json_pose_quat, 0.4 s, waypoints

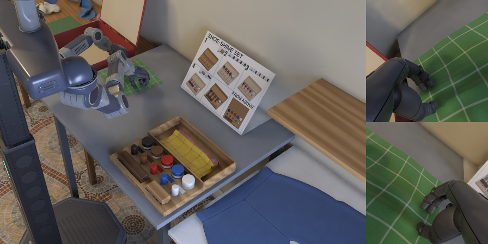R 525 189 15, 2 5 -100, 100 0 2, 23, tips 15 28 124, 23 66 125, 6 66 125, -10 40 66, -22 39 60. L 532 378 16, 3 -6 -100, -100 -3 -2, 24, tips 15 -27 125, 24 -66 126, 6 -66 125, -10 -40 66, -21 -39 59. Base. Camera -294 -1252 1290, 45 59 -67, 82 -58 4
{"right": {"position": [0.525, 0.189, 0.015], "rotation": [0.012, -0.706, -0.707, -0.025], "gripper": 0.023, "thumb": [0.015, 0.028, 0.124], "index": [0.023, 0.066, 0.125], "middle": [0.006, 0.066, 0.125], "ring": [-0.010, 0.040, 0.066], "little": [-0.022, 0.039, 0.060]}, "left": {"position": [0.532, 0.378, 0.016], "rotation": [0.013, 0.716, -0.698, 0.030], "gripper": 0.024, "thumb": [0.015, -0.027, 0.125], "index": [0.024, -0.066, 0.126], "middle": [0.006, -0.066, 0.125], "ring": [-0.010, -0.040, 0.066], "little": [-0.021, -0.039, 0.059]}, "base": [0.000, 0.000, 0.000]}

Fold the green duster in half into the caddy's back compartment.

{"right": {"position": [0.524, 0.189, 0.010], "rotation": [0.012, -0.707, -0.707, -0.023], "gripper": 0.000, "thumb": [0.015, 0.033, 0.124], "index": [0.023, 0.057, 0.125], "middle": [0.006, 0.059, 0.125], "ring": [-0.010, 0.040, 0.067], "little": [-0.021, 0.039, 0.059]}, "left": {"position": [0.532, 0.378, 0.013], "rotation": [0.014, 0.715, -0.698, 0.031], "gripper": 0.000, "thumb": [0.015, -0.032, 0.124], "index": [0.024, -0.056, 0.126], "middle": [0.006, -0.057, 0.126]}}
